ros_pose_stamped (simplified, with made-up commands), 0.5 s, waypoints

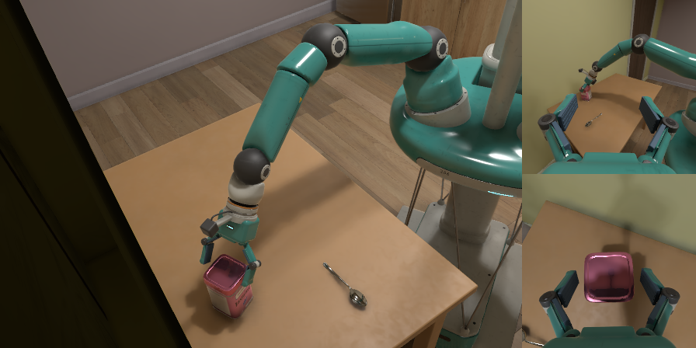R 732 -363 108, 57 -2 -82, -4 -100 0, 96. L 403 71 395, 26 -96 -7, -97 -25 -7, 96. Camera 1115 51 890, -58 -44 -68, -53 85 -10
right_pose: {position: {x: 0.7323, y: -0.3632, z: 0.1083}, orientation: {x: 0.953, y: -0.017, z: 0.301, w: 0.006}}
right_gripper: {position: 0.0959}
left_pose: {position: {x: 0.4027, y: 0.0711, z: 0.3948}, orientation: {x: 0.563, y: -0.466, z: 0.555, w: 0.396}}
left_gripper: {position: 0.0960}

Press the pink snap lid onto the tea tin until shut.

right_pose: {position: {x: 0.7173, y: -0.3618, z: 0.1618}, orientation: {x: 0.953, y: -0.017, z: 0.302, w: 0.006}}
left_pose: {position: {x: 0.4025, y: 0.0711, z: 0.3949}, orientation: {x: 0.563, y: -0.467, z: 0.555, w: 0.396}}
